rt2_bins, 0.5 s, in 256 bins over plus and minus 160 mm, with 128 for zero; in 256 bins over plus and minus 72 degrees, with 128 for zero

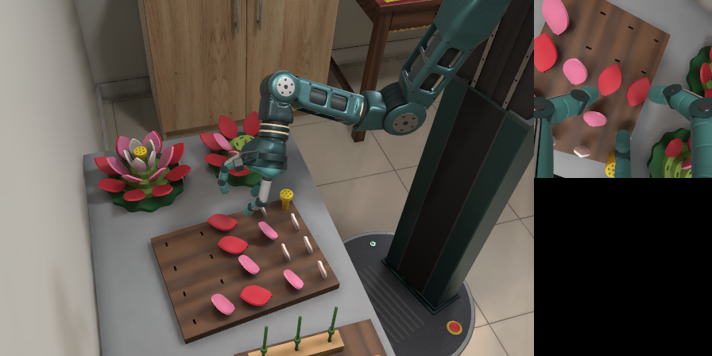R 504 -131 177, 40 -9 -91, -29 -96 -3, 63, tips 0 -40 153, 35 20 153, -35 20 153. Base. Camera 913 504 1057, -40 -55 -74, -83 56 3

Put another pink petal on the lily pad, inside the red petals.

0 164 177 93 123 126 163 145 128 128 128 128 128 128 128 128 128 128 128 128
